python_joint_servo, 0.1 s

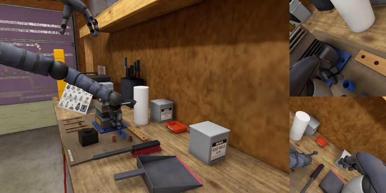R joints 126 8 -83 97 -90 97 -90, 436 73 573, 0 0 -100, 100 0 0, 96, tips 15 -12 123, 21 106 124, 4 106 125, -13 107 122, -28 104 102. L joints 70 17 -105 49 50 -75 115, 661 247 74, 0 0 -100, -42 -91 0, 29, tips 15 -25 124, 24 -69 126, 6 -69 125, -10 -40 65, -22 -40 58. Torso joints 889. Base. Camera 290 -642 482, 52 82 -23, 85 -53 1
right.servo_j([2.203, 0.137, -1.453, 1.701, -1.569, 1.686, -1.578])
right.gripper.move(0.096)
right.move_thumb(0.015, -0.012, 0.123)
right.move_index(0.021, 0.106, 0.124)
right.move_middle(0.004, 0.106, 0.125)
right.move_ring(-0.013, 0.107, 0.122)
right.move_little(-0.028, 0.104, 0.102)
left.servo_j([1.220, 0.289, -1.825, 0.858, 0.873, -1.303, 2.014])
left.gripper.move(0.029)
left.move_thumb(0.015, -0.025, 0.124)
left.move_index(0.024, -0.069, 0.126)
left.move_middle(0.006, -0.069, 0.125)
left.move_ring(-0.010, -0.040, 0.065)
left.move_little(-0.022, -0.040, 0.058)
torso.move(0.889)
base.move(0.000, 0.000, 0.000)

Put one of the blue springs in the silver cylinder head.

right.servo_j([2.202, 0.139, -1.454, 1.705, -1.570, 1.686, -1.576])
left.servo_j([1.232, 0.313, -1.869, 0.867, 0.877, -1.219, 1.959])
left.move_thumb(0.015, -0.024, 0.124)
torso.move(0.890)
